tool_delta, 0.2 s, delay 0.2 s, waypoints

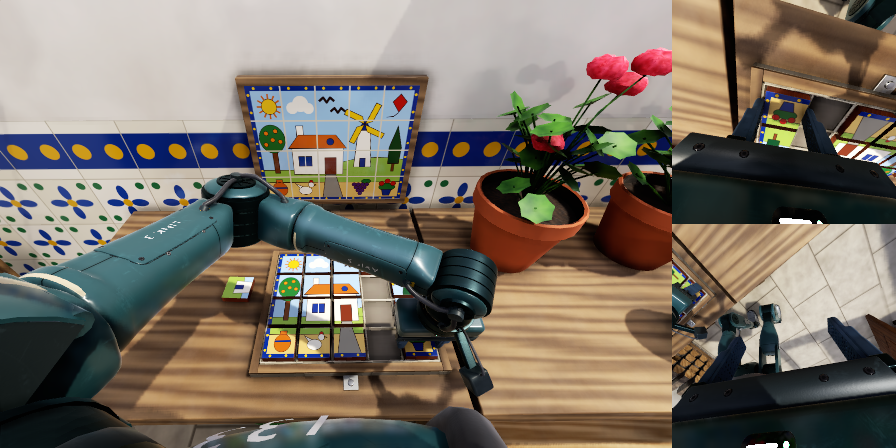R 367 215 64, 0 100 0, 93 0 -37, 110. L 140 463 232, 0 98 18, -100 0 -1, 51. Base. Head 22 41. Camera 1296, 0 66 75, 100 0 0

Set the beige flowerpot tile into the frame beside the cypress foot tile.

R500500500 L500500500500500500510 B500500500
